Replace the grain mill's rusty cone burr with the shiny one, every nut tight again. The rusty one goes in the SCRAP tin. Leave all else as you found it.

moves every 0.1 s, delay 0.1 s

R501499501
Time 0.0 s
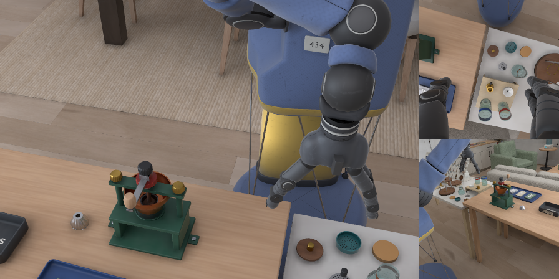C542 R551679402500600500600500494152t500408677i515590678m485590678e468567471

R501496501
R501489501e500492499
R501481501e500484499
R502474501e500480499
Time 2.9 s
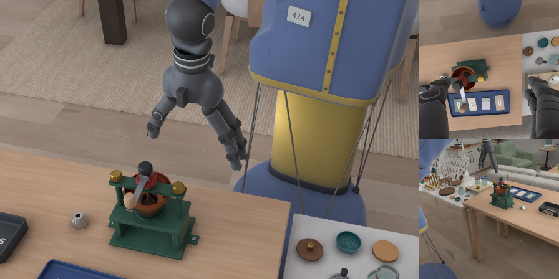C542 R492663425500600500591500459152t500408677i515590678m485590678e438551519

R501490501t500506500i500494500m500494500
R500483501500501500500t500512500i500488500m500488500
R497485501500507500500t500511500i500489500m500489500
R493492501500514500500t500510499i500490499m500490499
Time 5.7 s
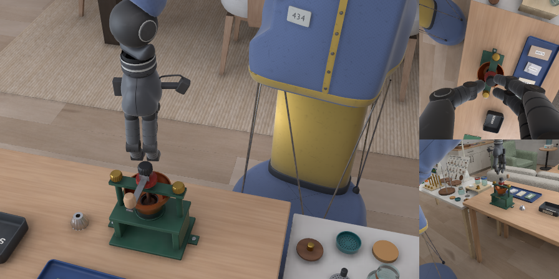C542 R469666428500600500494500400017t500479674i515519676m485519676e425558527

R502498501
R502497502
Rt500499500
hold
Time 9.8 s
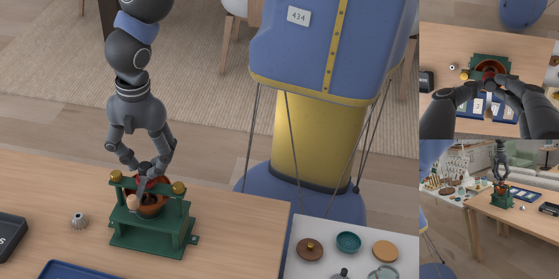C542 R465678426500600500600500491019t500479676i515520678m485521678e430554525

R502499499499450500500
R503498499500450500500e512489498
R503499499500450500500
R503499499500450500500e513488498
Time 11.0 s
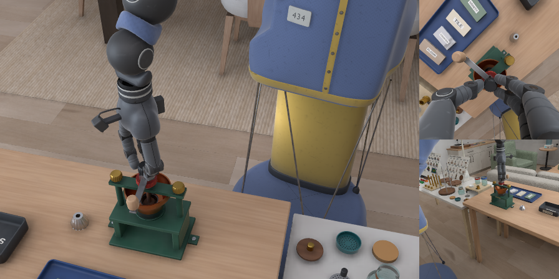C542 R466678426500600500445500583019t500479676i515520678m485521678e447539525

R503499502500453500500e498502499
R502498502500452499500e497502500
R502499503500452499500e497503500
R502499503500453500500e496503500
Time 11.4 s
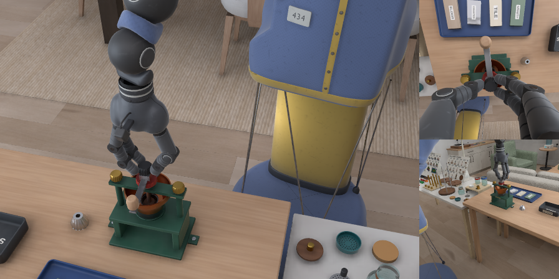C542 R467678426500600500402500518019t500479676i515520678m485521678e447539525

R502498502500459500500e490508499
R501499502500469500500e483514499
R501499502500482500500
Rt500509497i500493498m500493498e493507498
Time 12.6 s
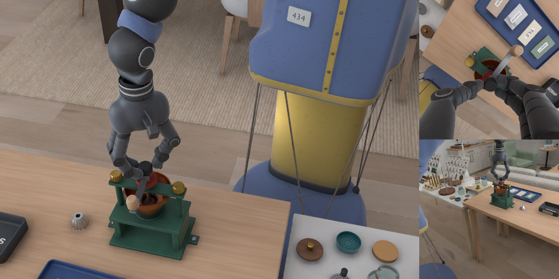C542 R467678427500600500407500464024t500477676i515523678m485523678e439545526

R502499500500522500500
R501499500500535500500m500501500
R502498499500545500500t500499500i500501500
R502499499501548500500t500499500
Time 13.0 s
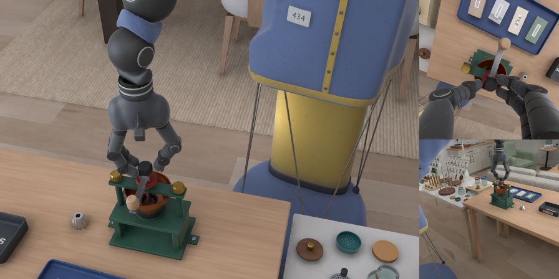C542 R467678426500600500400500502028t500475676i515525678m485525678e434550525

R501499499501549500500e490514495
R501499499500549501500t500499500
R501498499500550501500
R501498500500550500500e489514497
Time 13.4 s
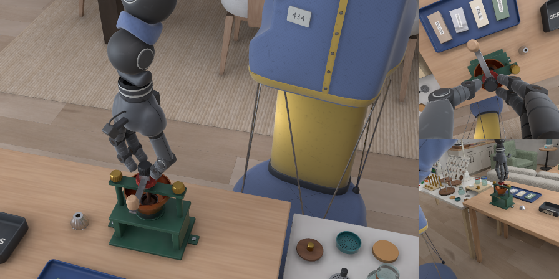C542 R467678426500600500434500575029t500473677i515525678m485525678e428557524

R500499500500549500500
R500499500500549500500
R500499500500549500500e492513497
R500498500500549501500
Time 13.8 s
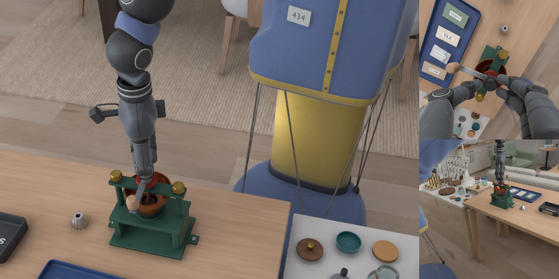C542 R466678425501600500493500600030t500473677i515525678m485525678e425561524

R501498501501549501500
R500499502501549500500e492513497
R500499501500549500500
R501499501500549500500e492512499
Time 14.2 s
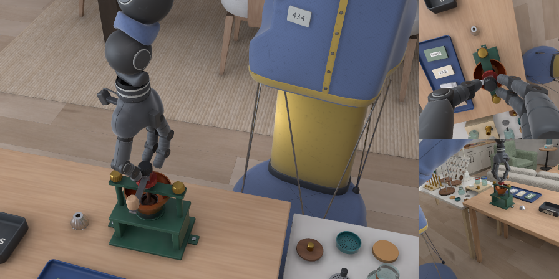C542 R465678426500600500563500578030t500473677i515525678m485525678e422566523

R501499502500549500500
R501498502500550500500e493511499
R501499502500549500500
R501499502501548500500
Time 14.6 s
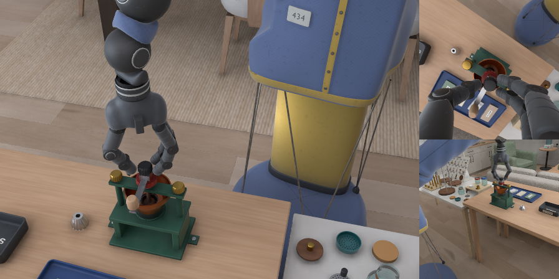C542 R465678426500600499600500506030t500473677i515525678m485525678e418571523

R501499502501547500500e495510498
R502499501500547501500
R503499501500547501500
R502499501500547500500e495510498
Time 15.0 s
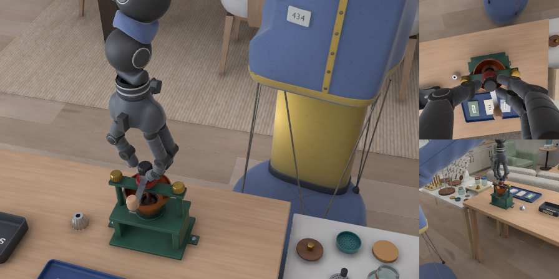C542 R466678427500600500579500439030t500473677i515525678m485525678e416575522

R501498502500545500500
R503498502500544500500e502496501
R503499501500544500500e504492501
R503498500500544500500t500502500i500498500m500498500
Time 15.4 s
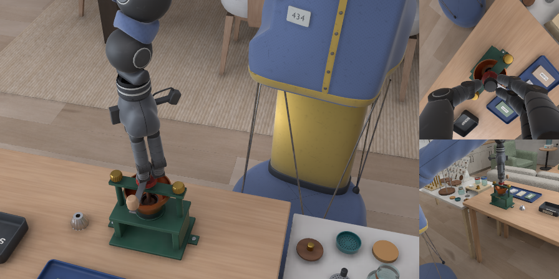C542 R466678427500600500524500403030t500473677i515525678m485525678e417574522

R502499501500538500500t500505500i500495500m500495500e500500500
R501499501500530500500
R502497501500518500500t500505500i500495500m500495500
Rt500501499i500499499m500499499
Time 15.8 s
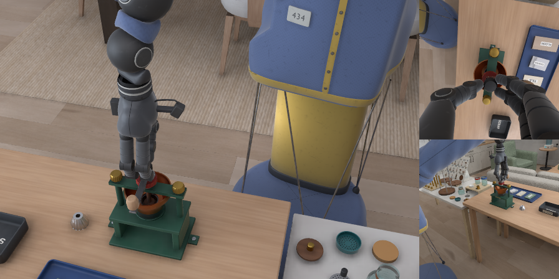C542 R466678427500600500481500402022t500477677i515522678m485522678e417574522

R501499500500492500500t500505498i500496498m500495498e501498500
R501499500500480500500t500509496i500493497m500492497
R501498501500467500500m500493498
R500498501500457500500t500507498i500496499m500495499e503494502
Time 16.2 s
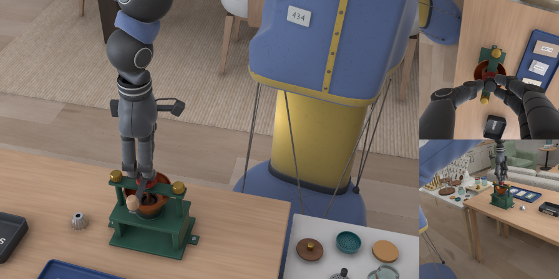C542 R466678427500600500506500400019t500478676i515520677m485521677e417573522

R500498500500453500500t500507497i500496499
R500498500499452500500t500508497i500495499m500493498e505492501
R500498499499452500500t500510496i500493498m500492497
R501498499500452500500e505492500
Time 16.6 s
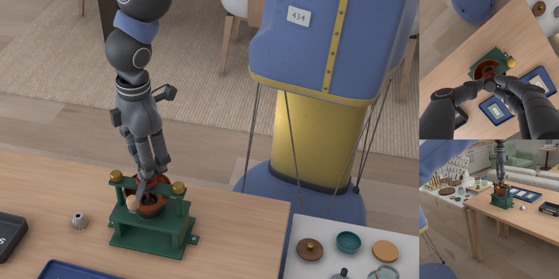C542 R465678427500600500564500423019t500479676i515520677m485521678e419570523

R501498499500453500500
R501498499500452500500t500511497e507491500
R501498499500452500500
R502498499499452500500e507491500
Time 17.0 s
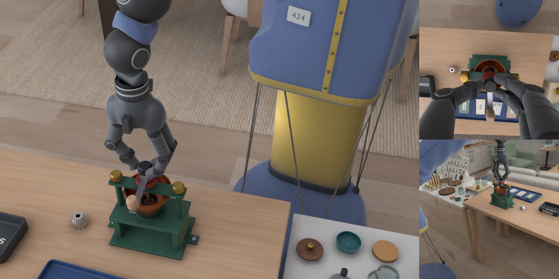C542 R465678426500600501600500493019t500479676i515519677m485520677e422564524

R502498499499452500500
R502498499499452500500
R503498499500452500500e509490499
R503498499500452500500
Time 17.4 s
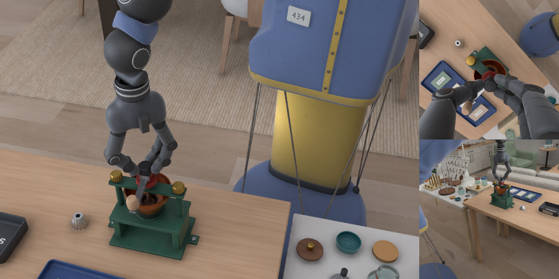C542 R465678426500600500580500560019t500479676i515519677m485520677e426560524

R504498499500451500500e510489499
R504498500499450500500e509489500
R504498500499450500500e509489500
R504498500500450500500e510490500
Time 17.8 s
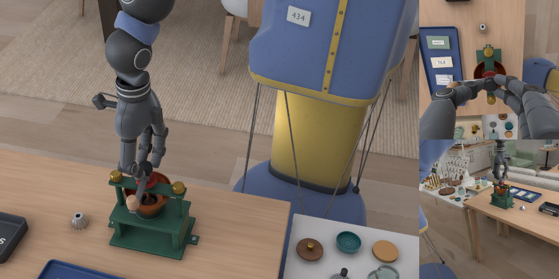C542 R466678426500600500527500596019t500479676i515520677m485520677e429555524

R504498501500450500500e511490500
R504498501500450500500e510490500
R504498502500449500500e510489500
R503498502500450499500e511489500
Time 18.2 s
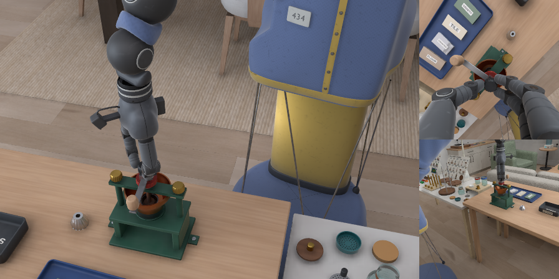C542 R466678425499600500453500589019t500479676i515520677m485521677e435550524

R503499502500450499500
R503498503500450500500
R503498503500450500500e514488500
R502499503500450500500
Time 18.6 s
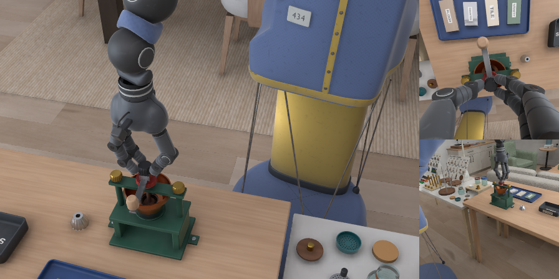C542 R467678426500600500403500523019t500479676i515520677m485521677e442543525

R501498503500451500500
R501498503500458500500e503498499
R501499502500468500500e489509499
R501499502500481500500
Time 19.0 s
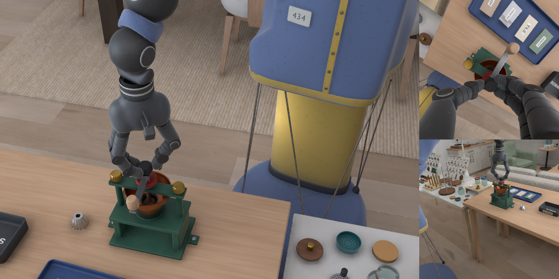C542 R467678426500600500406500467019t500480676i515520678m485521678e445540525

R501499501500492500500
hold
hold
R501499501500501500500t500506498i500496499m500495499e491509498
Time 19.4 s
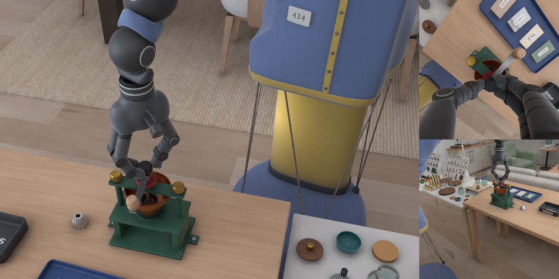C542 R467678426500600500410500456019t500479676i515520677m485521677e443541526

Rt500501500i500499500m500499500e487512498
R501499501500501500500t500499500i500501500m500501500e488511498
R501498501500503500500t500497500i500503500m500502500e488512498
R501499501500512500500t500497500i500504500m500504500e484517497
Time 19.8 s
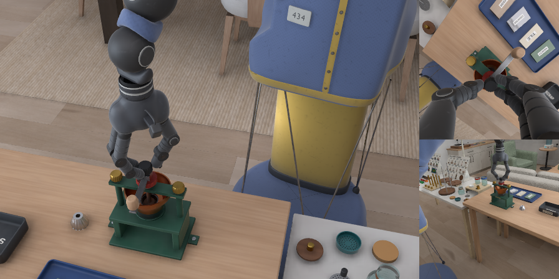C542 R467678427500600500409500458022t500478677i515522678m485523678e438546526

R501499500500523500500
R501499500500536500500t500498500
R503498499501546500500t500498500m500499500
R503499499501549500500m500499500
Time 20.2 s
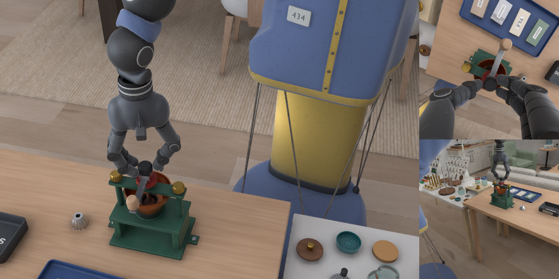C542 R467678426500600500400500507028t500475677i515525678m485525678e432552525

R501499499500550501500m500499500e490514496
R500499499500550501500t500499500m500501500
R501498500500550500500i500501500e490513497
R501499500500550500500
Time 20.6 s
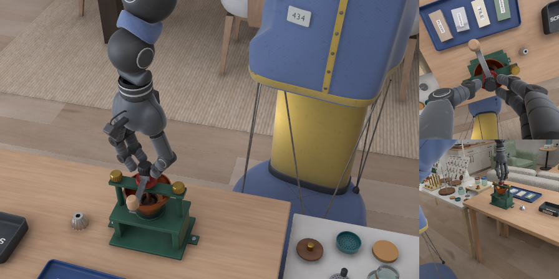C542 R467678426500600500432500573029t500473677i515525678m485525678e428557524

R500498499500550500500
R500499499500550500500e491514497
R500499500500550500500
R501498501501550501500
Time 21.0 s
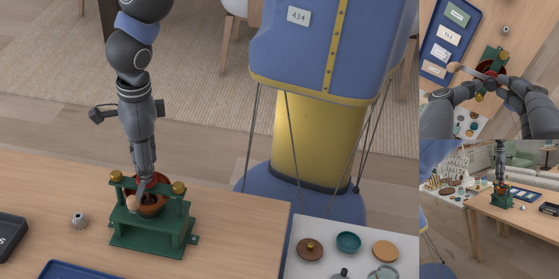C542 R466678425500600500491500600030t500473677i515526678m485526678e425561524

R501499501501549500500e493512497
R501499501500549500500
R500498501500549501500
R500499502500548501500e493511497
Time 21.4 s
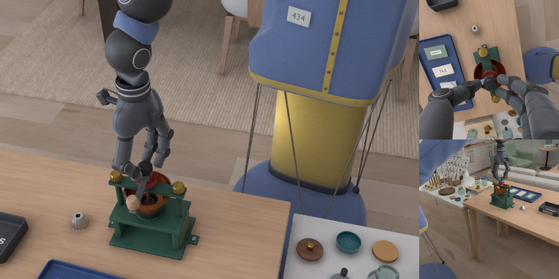C542 R466678426500600500568500573030t500473677i515526678m485526678e421567523

R501499502500547500500
R501498501500548500500e493511499
R501499501500548500500
R501499502501548500500e495510498
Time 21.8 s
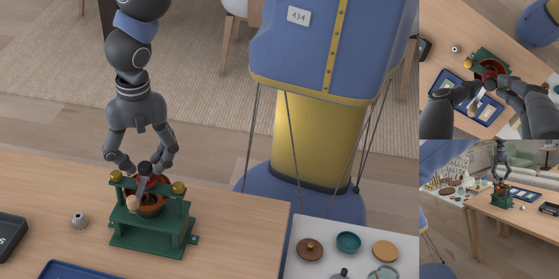C542 R465678426500600500599500510030t500473677i515526678m485526678e418572523

R502499502501548500500
R502498502500548500500
R502499501500547500500e494510499
R501499502500546500500
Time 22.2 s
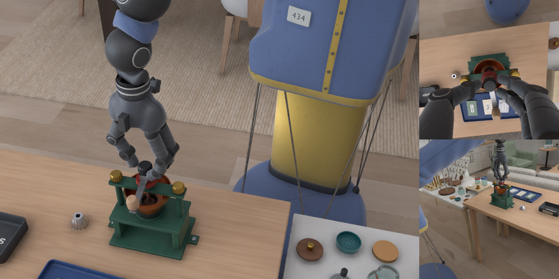C542 R465678427500600500582500442030t500473677i515526678m485526678e416575522

R502499501500545500500e500500500
R503499501500545500500e504493501
R503497501500545500500
R503498501500546500500t500503500i500498500m500498500e497506499
